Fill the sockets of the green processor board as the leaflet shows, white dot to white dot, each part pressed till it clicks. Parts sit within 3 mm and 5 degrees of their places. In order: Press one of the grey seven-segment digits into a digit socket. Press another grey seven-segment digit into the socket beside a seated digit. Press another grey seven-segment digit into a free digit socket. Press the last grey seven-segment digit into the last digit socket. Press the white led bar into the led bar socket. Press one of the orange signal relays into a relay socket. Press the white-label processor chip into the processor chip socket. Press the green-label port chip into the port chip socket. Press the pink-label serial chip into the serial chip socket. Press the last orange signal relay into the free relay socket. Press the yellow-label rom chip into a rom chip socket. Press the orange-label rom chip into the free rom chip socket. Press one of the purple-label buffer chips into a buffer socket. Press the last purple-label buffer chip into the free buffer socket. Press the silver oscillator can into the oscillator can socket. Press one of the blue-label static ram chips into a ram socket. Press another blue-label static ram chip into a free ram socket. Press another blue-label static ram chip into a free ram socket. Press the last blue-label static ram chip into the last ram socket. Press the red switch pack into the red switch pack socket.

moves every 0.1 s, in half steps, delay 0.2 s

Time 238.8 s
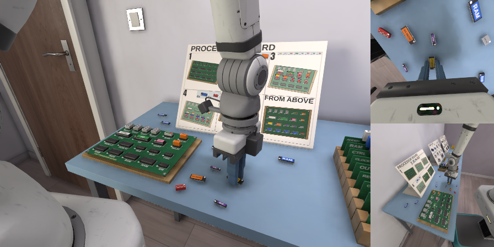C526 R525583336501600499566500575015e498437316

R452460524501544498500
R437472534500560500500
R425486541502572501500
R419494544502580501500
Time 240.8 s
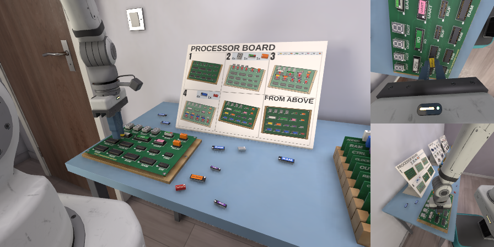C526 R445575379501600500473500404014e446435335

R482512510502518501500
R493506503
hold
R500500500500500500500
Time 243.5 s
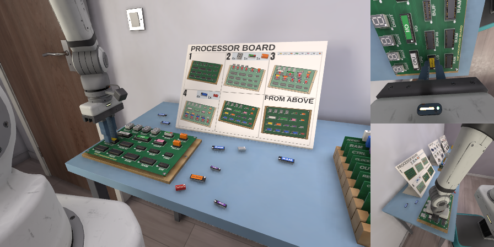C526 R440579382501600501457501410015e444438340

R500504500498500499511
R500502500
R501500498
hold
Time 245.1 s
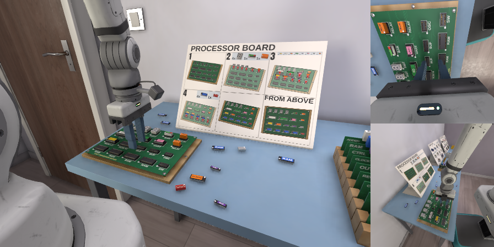C526 R467575363500600500461500408029e458431329

R604500430500494500500
R600502433498494499500
R593506440
R571510454498496499500
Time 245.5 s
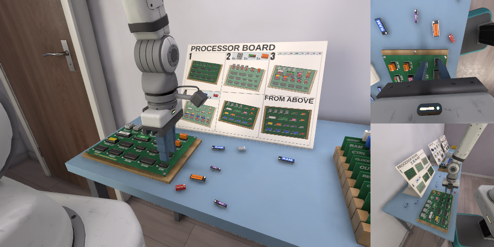C526 R489575349500600500465500406029e472429321

R548514468
R526512485
R510508495
hold
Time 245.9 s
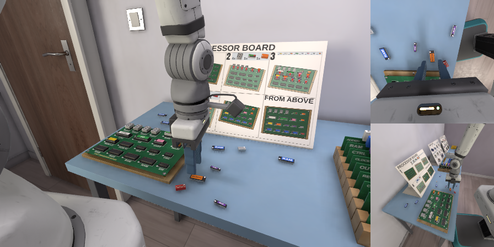C526 R503577340500600500467500406029e483431317

hold
hold
hold
hold
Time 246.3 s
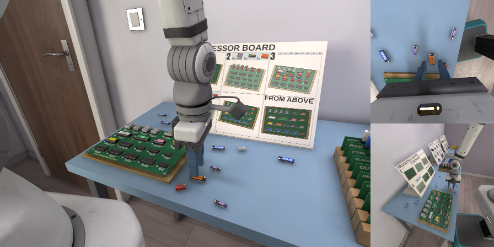C526 R503578339501600500467500406029e484431318

R502508501
R502516501
R500522500
R500524500
R500520500
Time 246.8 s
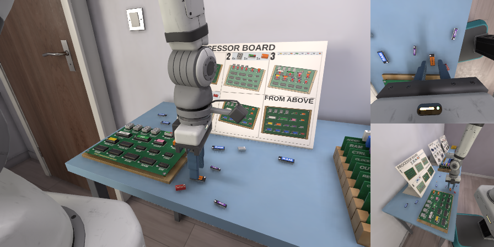C526 R504581340501600500467500406029e486433320

R500512500
R500506500
R500502500500500500483
hold
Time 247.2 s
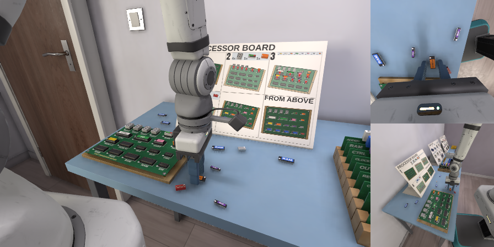C526 R504584340501600500467500406029e488435322

hold
hold
hold
hold
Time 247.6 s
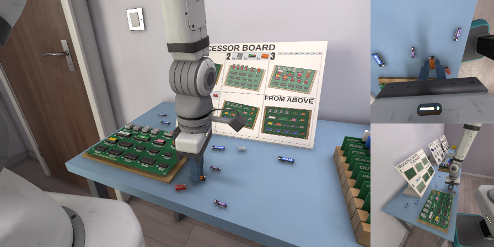C526 R504584340501600500467500406015e488436323

R500498500
R498492499
R497484501500496500500
R492466505500486500500
R484454511500472500493
R471460520500452500493
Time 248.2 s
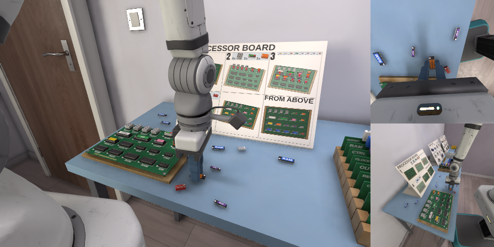C526 R503582340501600499469500405015e485433320

R463474526500434500493
R457488532499422502500
R454496533499418502494
R453500534500416500494
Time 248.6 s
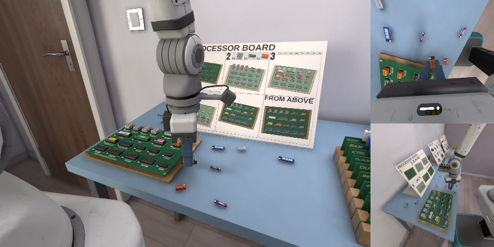C526 R498574344501600500501500400013e478429317

R453500534502416501494
R452500532501416503500
R452500532499416502500
R451500533500414500500
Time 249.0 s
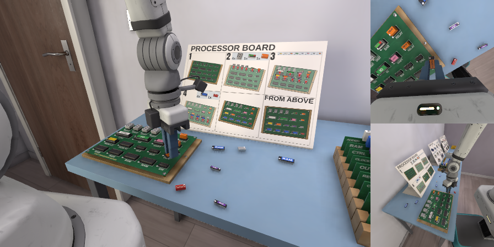C526 R488574351501600500560499420013e472429321

R453500534500414500500
R453500534499416502500
R453500534499416502500
R451500533500416500500
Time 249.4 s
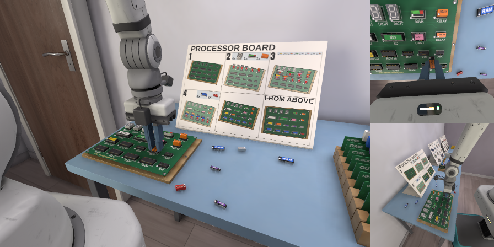C526 R477574358501600500596499471013e465430325

R451498533502416501500
R451500533501416503500
R453500534499416502500
R454502533500420500500
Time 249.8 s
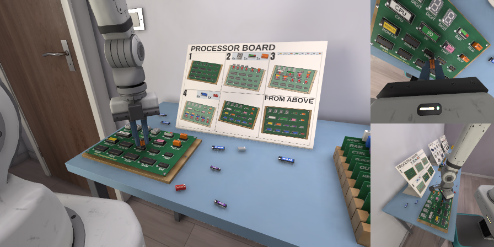C526 R466574366501600500591499540013e458431329

R458506530500426500500
R467510522500442500500
R478512517500462500500
R489512507501480503500
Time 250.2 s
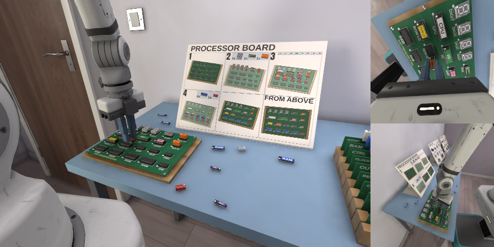C526 R456575373501600500555499584013e453433333

R496508502
R500502500500498500500
R500500500
hold
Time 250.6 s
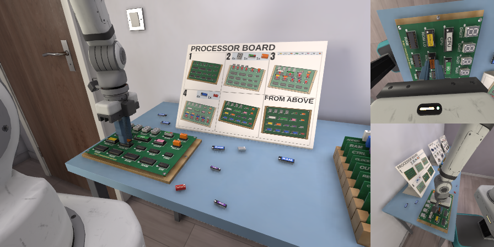C526 R454577375500600500543500590013e452435335

hold
hold
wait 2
R500500500500502500500
R498502499
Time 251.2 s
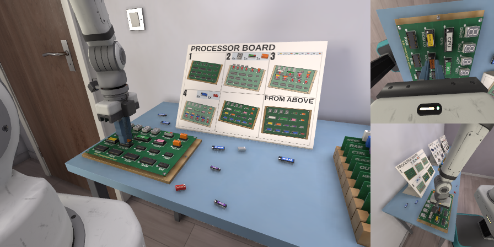C526 R454577375501600500543500590013e452435335

R497506501
R497506501
R499506502
R499506502
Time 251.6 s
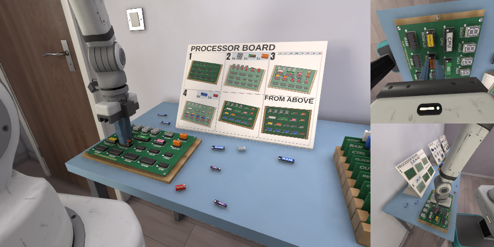C526 R454578375501600500544500590013e452435336

hold
R500504500
hold
hold
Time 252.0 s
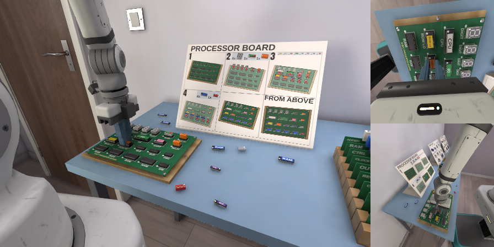C526 R453579375501600500544499590013e452436337

R501512498
R501518498
R501526498
R501532498
R501532498
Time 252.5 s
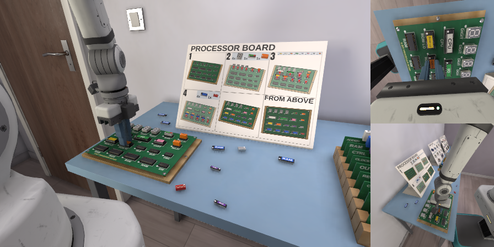C526 R453579375500600501544499590013e452436337

hold
hold
R501516498
R501504498498500499513
R501500498
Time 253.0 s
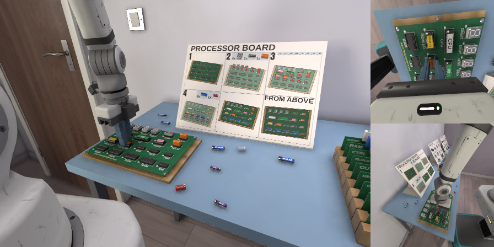C526 R453579375500600501544499590013e452436337

hold
hold
hold
R502494501500502500500
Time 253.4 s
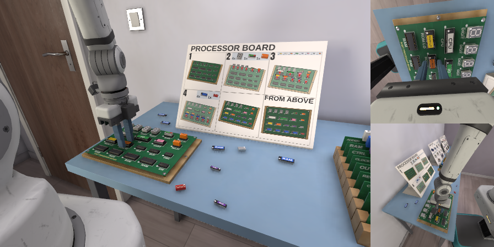C526 R454579375501600500544499590026e452436337

R506490499500504500500
R520482494500512500500
R541478488500524500513
R569484477500540500500
R592494465500554500500
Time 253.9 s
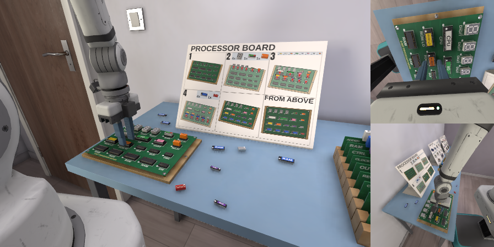C526 R455577374501600500547499588026e453435335

R604500454500564500500
R606500446500568500500
R604500435500570500500
R599500427499570497500
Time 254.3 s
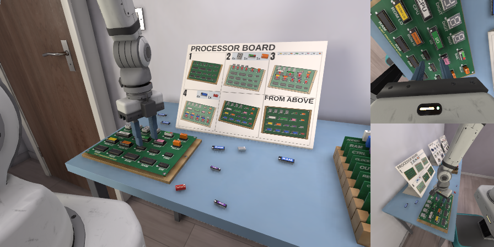C526 R476575366500600500580500559039e467432328

R591500418499568497500
R584500411498568499500
R575500405498570499500
R567500400498570499500
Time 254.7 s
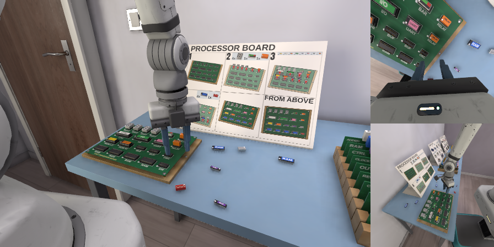C526 R497575350500600500599500512039e479430319

R558502399498566499500
R547506405499560497500
R531512427499544497500
R518514452498530499500
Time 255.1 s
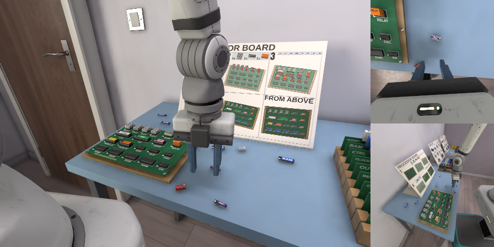C526 R510575329500600500593500463039e488429308

R509512475500516500500
R506506490500506500500
R502502497
hold
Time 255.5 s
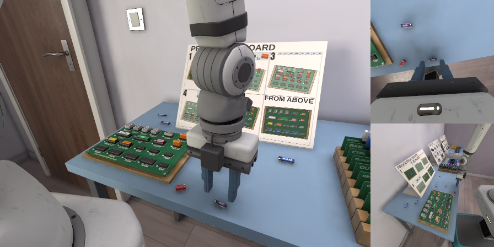C526 R514578320500600500584500445039e492430306

hold
hold
hold
R499508502500502500500
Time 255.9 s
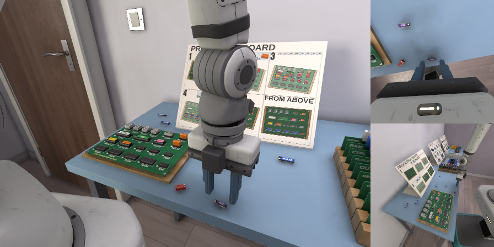C526 R514578319500600500584499445039e492430306

R497518501500504500500
R497522501500506500500
R497524501500506500500
R500518500
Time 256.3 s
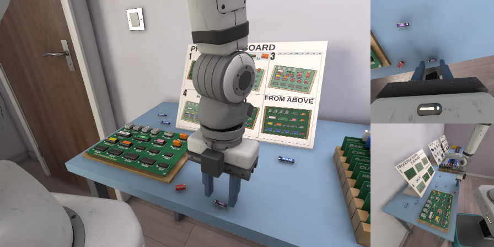C526 R514581320500600500583499444039e494432307

R500514500
hold
R500502500500500500462
hold
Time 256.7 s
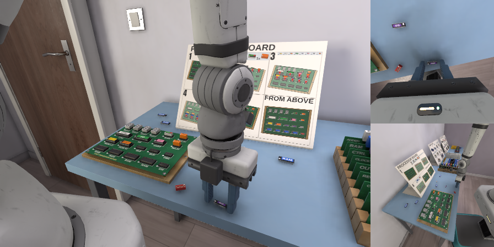C526 R514584320500600500582500442039e498435310

hold
hold
hold
hold
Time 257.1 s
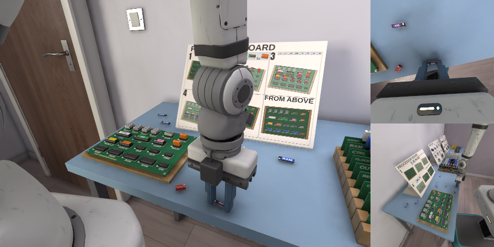C526 R514584320500600500581500442025e498435310

R500498500
R499492502
R498484503
R496468518500498500500
R490454539
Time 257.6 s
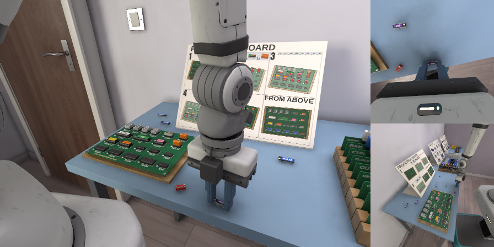C526 R514583320500600500582499442025e497434310

R478458569500496500500
R465474591500494500500
R453488603500492500500
R440496604502492501500
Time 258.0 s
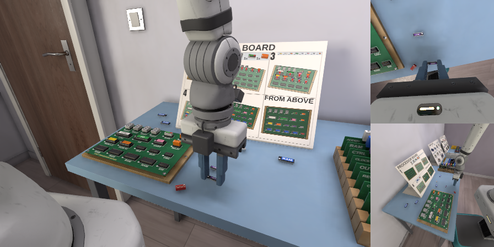C526 R509575333501600499583499445025e485429312

R426500597502492501500
R416502589502490501500
R405500578502490501500
R397500568502492501500
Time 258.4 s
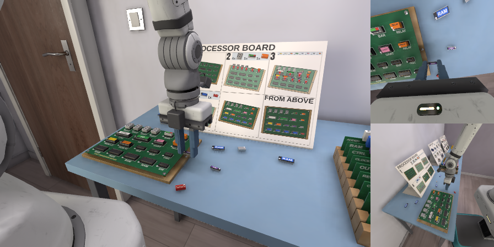C526 R497574352501600499586499449025e478430320

R395504552502492501500
R400508539502494501500
R421512524501496503500
R447514514499496502500
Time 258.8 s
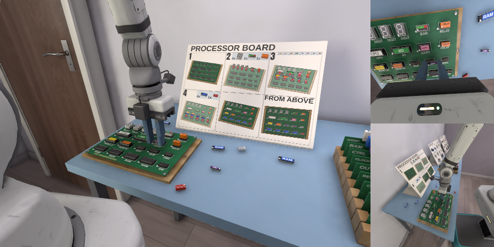C526 R472575366502600500589499455025e462432329

R472512506
R491508504
hold
hold
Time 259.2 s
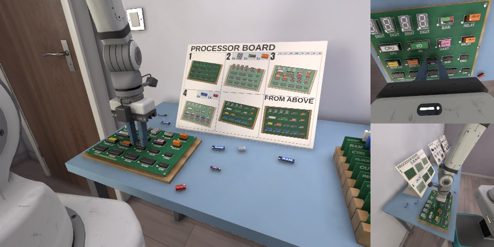C526 R465577368501600500590499457025e459433332

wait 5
R498502499
R497504498
R497506501
R501506503
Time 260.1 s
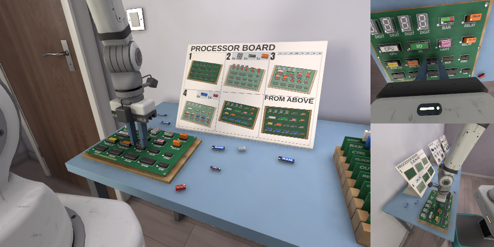C526 R465577368501600500590499457025e459434333

R502506504
hold
R502506501
R498506499
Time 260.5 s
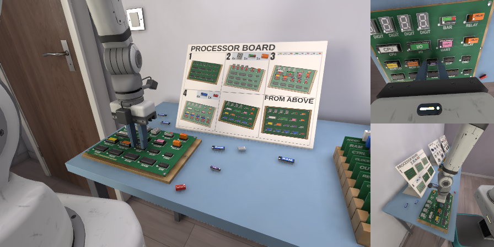C526 R465579369501600500590499457025e459434334

hold
hold
hold
R501508498
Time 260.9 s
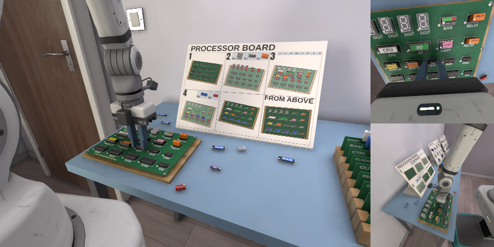C526 R465579369501600500590499457025e459435335

R501514498
R499520497
R499524497
hold
hold
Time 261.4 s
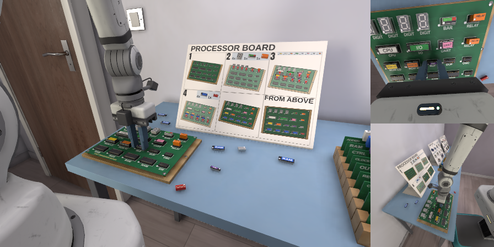C526 R465579369501600500590499457025e459435335

R499514497
R499504497499500502510
R499502497500500500507
hold
R500498500
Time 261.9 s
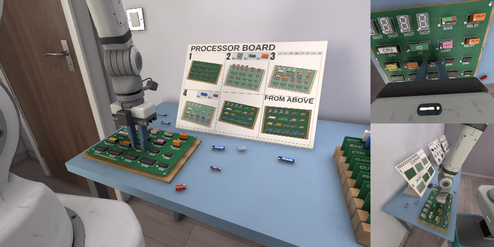C526 R465580369500600500590500457032e459435335

hold
R501494498
R504488498500496500500
R520480491500484500500
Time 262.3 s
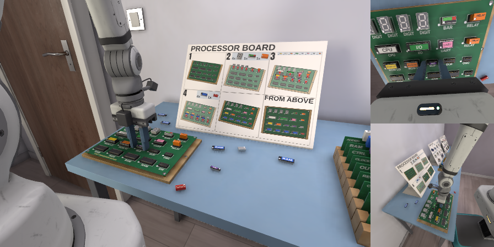C526 R465580369501600500590499457032e459435334

R538478484499468502490
R563484473499448502500
R583494464498430499500
R595498457500420500500
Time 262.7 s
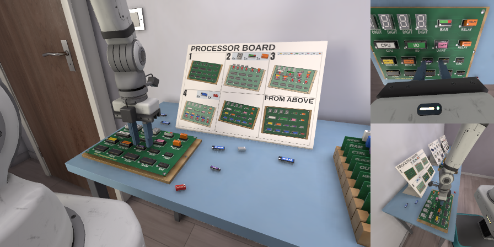C526 R471576366500600500596500473025e463432329

R599500458500416500500
R600500456498414499500
R600502456498414499500
R596504458500418500500
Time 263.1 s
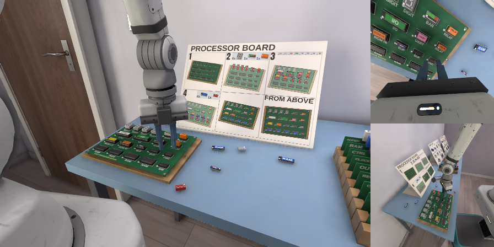C526 R488575358500600500597500523022e473431325

R590506461500424500500
R570508470498440499500
R547512482499460497500
R524512491501478498500
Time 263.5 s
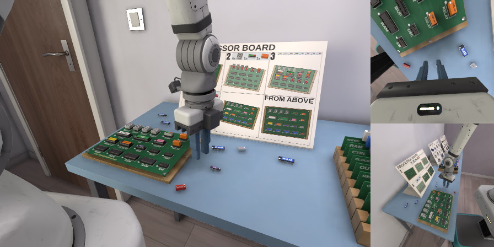C526 R511576349500600500563500578022e487433319

R509506496
R503502499
R500502500498500499500
hold
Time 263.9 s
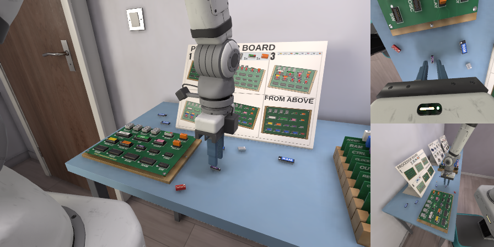C526 R515578347500600500551500586022e489435320

hold
hold
R500508500500502500500
R500516500500504500500
